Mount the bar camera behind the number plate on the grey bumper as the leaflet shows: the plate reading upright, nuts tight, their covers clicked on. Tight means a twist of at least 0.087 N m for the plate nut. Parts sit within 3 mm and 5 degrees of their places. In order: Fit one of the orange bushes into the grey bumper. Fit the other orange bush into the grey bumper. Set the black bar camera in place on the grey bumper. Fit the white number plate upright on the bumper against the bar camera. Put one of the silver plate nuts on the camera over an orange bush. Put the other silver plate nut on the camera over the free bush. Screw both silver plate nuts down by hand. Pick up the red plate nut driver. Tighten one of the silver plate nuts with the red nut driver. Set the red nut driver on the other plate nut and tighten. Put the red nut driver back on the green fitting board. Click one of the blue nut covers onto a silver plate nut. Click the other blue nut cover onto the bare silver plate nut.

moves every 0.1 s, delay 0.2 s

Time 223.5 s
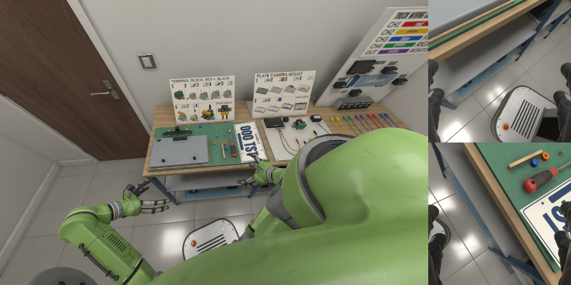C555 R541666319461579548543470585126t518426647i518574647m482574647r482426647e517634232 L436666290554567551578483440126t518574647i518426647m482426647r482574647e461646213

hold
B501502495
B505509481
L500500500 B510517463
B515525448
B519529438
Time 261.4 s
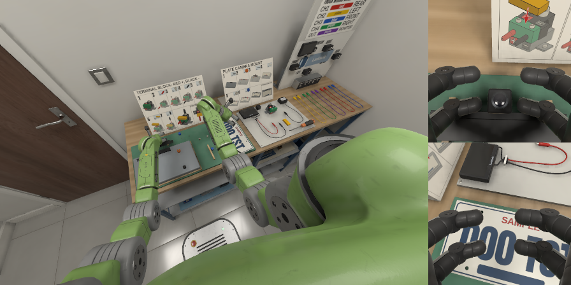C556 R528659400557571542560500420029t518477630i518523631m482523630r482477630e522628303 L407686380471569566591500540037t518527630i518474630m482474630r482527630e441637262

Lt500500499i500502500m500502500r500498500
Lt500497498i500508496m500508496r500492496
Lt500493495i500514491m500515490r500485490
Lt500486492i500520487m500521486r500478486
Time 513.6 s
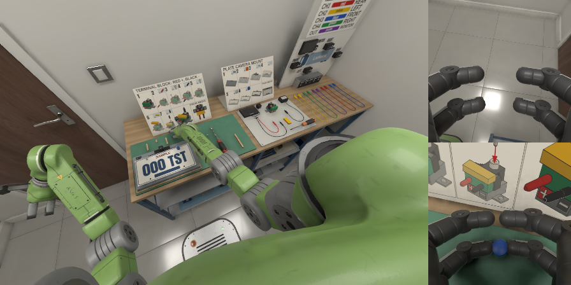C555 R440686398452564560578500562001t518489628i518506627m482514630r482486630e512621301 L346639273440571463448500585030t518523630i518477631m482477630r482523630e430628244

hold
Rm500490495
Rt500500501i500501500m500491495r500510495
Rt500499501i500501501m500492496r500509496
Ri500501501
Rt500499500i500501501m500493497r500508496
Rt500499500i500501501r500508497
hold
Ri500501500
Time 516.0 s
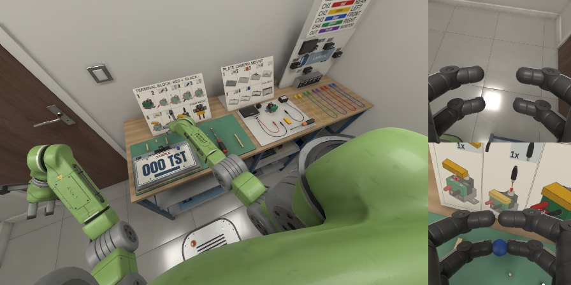C555 R436668391450564559576500565002t518489628i518507627m482514630r482485630e514618294 L346639273440571463448500585030t518523630i518477631m482477630r482523630e430628244

R475498451500494500500
R475500451500494500500m500492496r500509496
R475501452500494500500t500499500i500501500
R476500453500494500500i500501501r500508496
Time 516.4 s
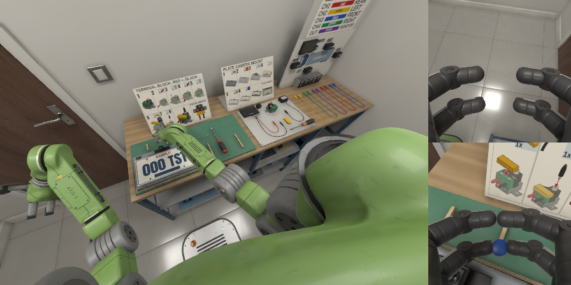C555 R426664372446564554571500571000t518490628i518506626m482514630r482486630e515619285 L346639273440571463448500585030t518523630i518477631m482477630r482523630e430628244

R478502456500494500500
R481504462499495500500
R484507468499496501500r500509496
R488510473500496501500t500501500i500499500
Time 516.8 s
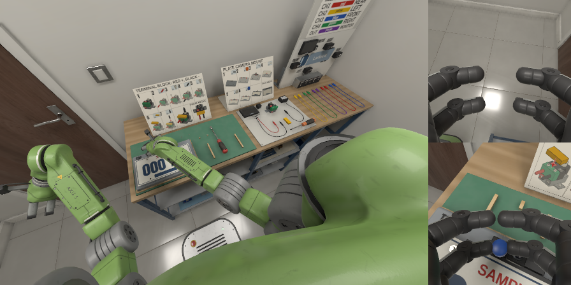C555 R415665353442564550565499576001t518489628i518506627m482514630r482486630e515620278 L346639273440571463448500585030t518523630i518477631m482477630r482523630e430628244

R491509479
R493507484500498500500
R495504489
R499501495500499500500t500499500i500501500
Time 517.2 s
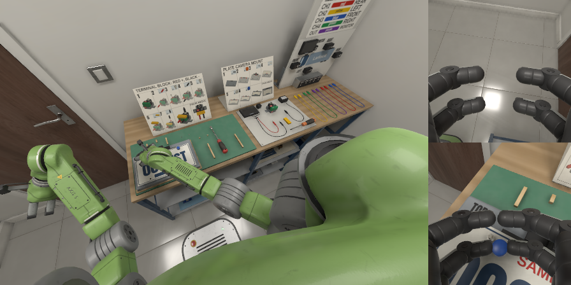C555 R409668342439564547561499579001t518489628i518506627m482514630r482486630e515621275 L346639273440571463448500585030t518523630i518477631m482477630r482523630e430628244

Rr500508496
Rm500493497
hold
R498501503m500492496r500509496
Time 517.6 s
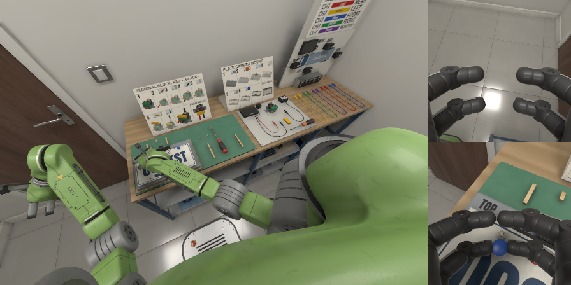C555 R408670339439564546560499580001t518489628i518506627m482514630r482486630e514621274 L346639273440571463448500585030t518523630i518477631m482477630r482523630e430628244

R493503507t500501500i500499500
R491504510
R492504509m500491496
R495504505m500492496
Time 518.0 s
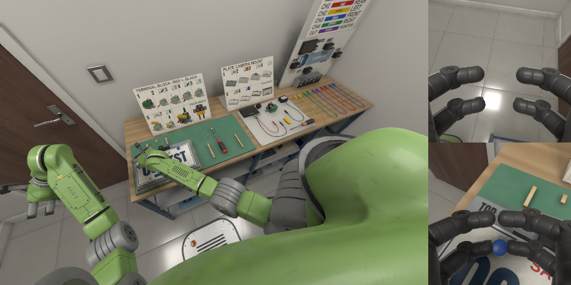C555 R406671341439564546560499580001t518489628i518506627m482514630r482486630e512621275 L346639273440571463448500585030t518523630i518477631m482477630r482523630e430628244

R499504501
R502504499t500499500i500501500r500508496
R502504499
R502504499m500493496
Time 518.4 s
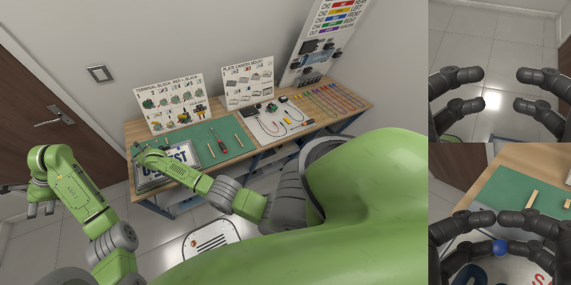C555 R404673343439564546560499580000t518490628i518506627m482514630r482486630e509621277 L346639273440571463448500585030t518523630i518477631m482477630r482523630e430628244

R501503500
R501503500m500492496
R501502500t500501499i500499499r500509495
Rm500491496
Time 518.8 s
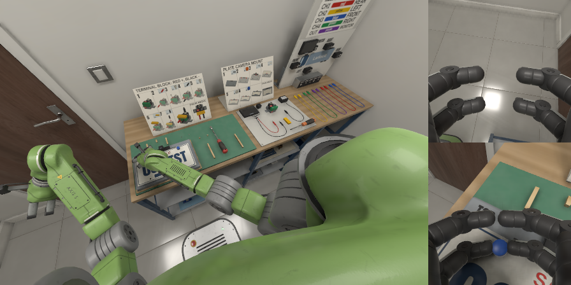C555 R404675343439564546560499580002t518489628i518507627m482514630r482486630e509622277 L346639273440571463448500585030t518523630i518477631m482477630r482523630e430628244

R501500499t500501500r500510495
Ri500499500
Ri500499500
hold
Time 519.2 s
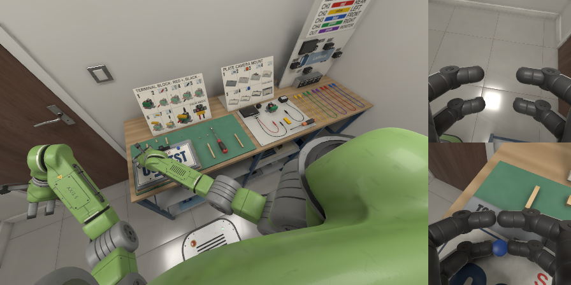C555 R404675343439564546560499580000t518490628i518506626m482514630r482486630e509622278 L346639273440571463448500585030t518523630i518477631m482477630r482523630e430628244

Rr500509496
Ri500501500
Rt500499501i500502501m500493497r500507497
Rt500495501i500507502m500498498r500502498
Rt500492502i500512504m500504500r500496500
Rt500492502i500513503m500506500r500495500
Ri500509502m500506501r500495500
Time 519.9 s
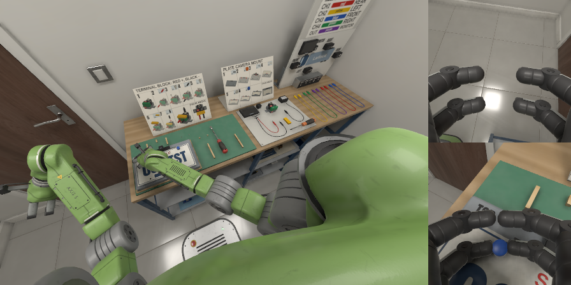C555 R404675343439564546560499580003t518488629i518507627m482514630r482485630e509622277 L346639273440571463448500585030t518523630i518477631m482477630r482523630e430628244

Rm500503501r500496501
Rr500498500
hold
hold
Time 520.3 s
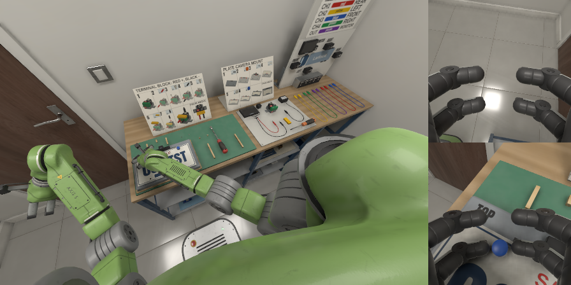C555 R404675343439564546560499580023t518480631i518520630m482520630r482480630e509622277 L346639273440571463448500585030t518523630i518477631m482477630r482523630e430628244

hold
R502494500r500501500
R501489499
R500487497
R498490494
R495494490
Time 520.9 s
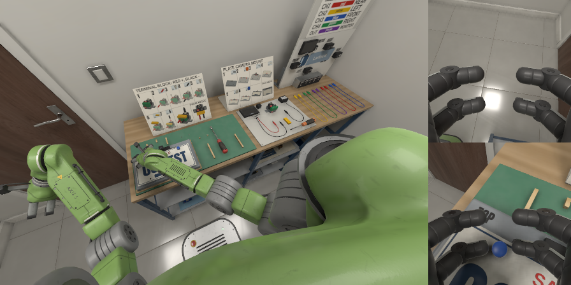C555 R404673343439564546560499580023t518480631i518520630m482520631r482480630e509621277 L346639273440571463448500585030t518523630i518477631m482477630r482523630e430628244

R493498488
R495503491
R499505497
R501505499
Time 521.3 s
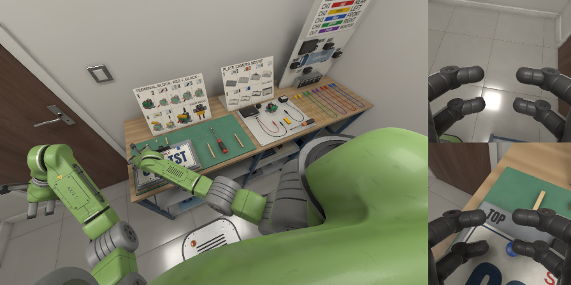C555 R401671339439564546560499580023t518480631i518520630m482520631r482480630e508621276 L346639273440571463448500585030t518523630i518477631m482477630r482523630e430628244

R502506500
R502507499
R502508499
R502508499
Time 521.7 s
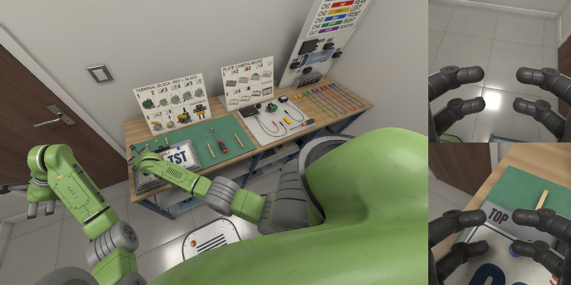C555 R400672339439564546560499580023t518480631i518520630m482520630r482480630e507621276 L346639273440571463448500585030t518523630i518477631m482477630r482523630e430628244

R502507499
R502502499m500501502
R503496499m500501503
R506494504
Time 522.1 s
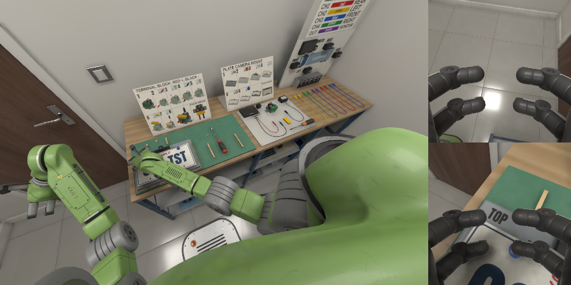C555 R400672340439564546560499580023t518480631i518520630m482520629r482480630e507621277 L346639273440571463448500585030t518523630i518477631m482477630r482523630e430628244

R508494509
R509499509m500499499
R508504507
R505509504
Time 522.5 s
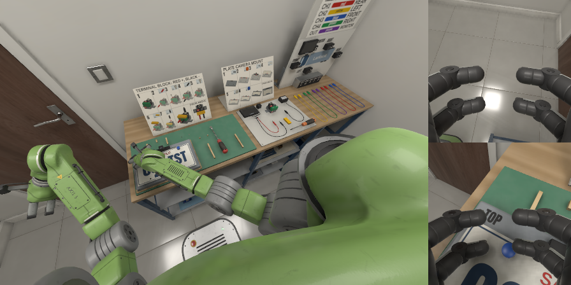C555 R403671342439564546560499580023t518480631i518520630m482521632r482480630e509621277 L346639273440571463448500585030t518523630i518477631m482477630r482523630e430628244

R502511502
R501508500
hold
hold
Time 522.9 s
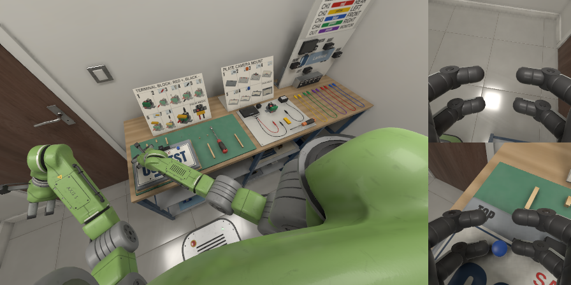C555 R404675343439565546560499580023t518480631i518520630m482520631r482480630e509622277 L346639273440571463448500585030t518523630i518477631m482477630r482523630e430628244

Rt500503500i500498500m500497500r500502500
Rt500505500i500495500m500495500r500505500
Rm500495500
Rt500499500i500499500m500499500r500500501
Rt500501499i500497498m500497498r500503498
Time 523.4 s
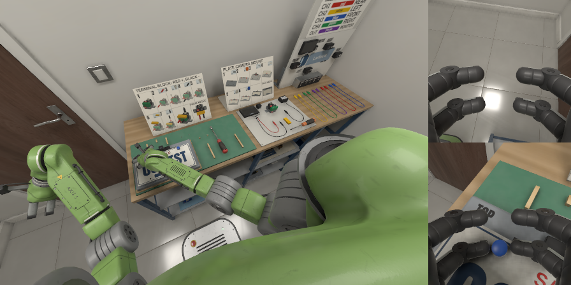C555 R404675343439564546560499580019t518483631i518518630m482518631r482482630e509622277 L346639273440571463448500585030t518523630i518477631m482477630r482523630e430628244

Rt500503497i500494496m500493496r500507496
Rt500507496i500489494m500488494r500512494
Ri500491496
Rt500505499i500494498m500489495r500511495
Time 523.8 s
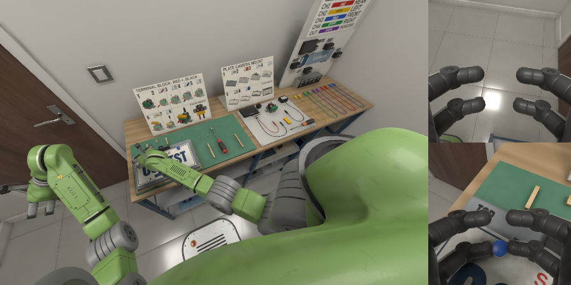C555 R404675343439564546560499580010t518486629i518512628m482514629r482485629e509622277 L346639273440571463448500585030t518523630i518477631m482477630r482523630e430628244

Rt500501501i500499501m500491496r500509496
Rt500495504i500508506m500501502r500501502
hold
hold
Rt500499501i500503501
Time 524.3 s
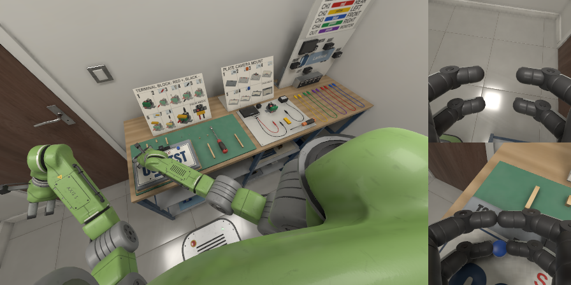C555 R404675343439564546560499580001t518490628i518507627m482514630r482485630e509622277 L346639273440571463448500585030t518523630i518477631m482477630r482523630e430628244

hold
R501499500m500499499r500502499
R501497500m500498499
R501495500r500503499
R501494500
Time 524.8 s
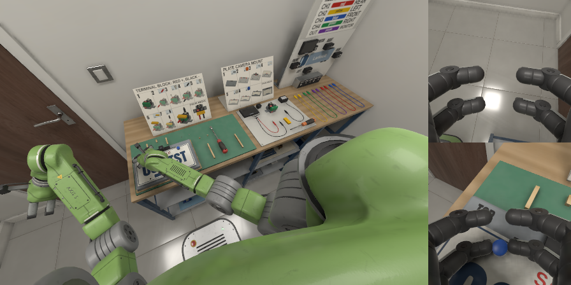C555 R404675343439564546560499580012t519486631i518514631m482515631r482485632e509622277 L346639273440571463448500585030t518523630i518477631m482477630r482523630e430628244

R501493500
R502494499r500503499
R502494499r500501499
R501494499
